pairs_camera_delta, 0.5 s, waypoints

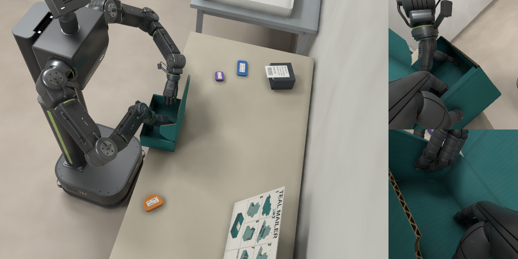R -152 -9 1848, -4 54 84, 97 -17 15, 81, tips 14 -7 103, 18 88 105, 3 90 105, -11 90 102, -24 88 86. L -128 -136 1891, -7 58 81, 22 -79 58, 4, tips 13 -34 102, 18 -50 105, 4 -51 104, -10 -51 101, -24 -50 92. Base. Camera 2373, 6 -54 -84

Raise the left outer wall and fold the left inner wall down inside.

R: position x=-2 y=+3 z=+5 rotation rx=-0.1 ry=-0.9 rz=+0.6 grip=-1 thumb thumb_x=+2 thumb_y=+1 thumb_z=+1 index index_x=+0 index_y=+1 index_z=+0 middle middle_x=+1 middle_y=-8 middle_z=+2 ring ring_x=+0 ring_y=+1 ring_z=+0 little little_x=+0 little_y=+0 little_z=+0 | L: position x=+0 y=+7 z=+9 rotation rx=+5.4 ry=+1.2 rz=-0.4 grip=-3 thumb thumb_x=+3 thumb_y=-30 thumb_z=-18 index index_x=-1 index_y=+17 index_z=-8 middle middle_x=+0 middle_y=+5 middle_z=-2 ring ring_x=+0 ring_y=+2 ring_z=-1 little little_x=+1 little_y=+4 little_z=-1 | base forward=+0 left=+0 turn_left=+0.0
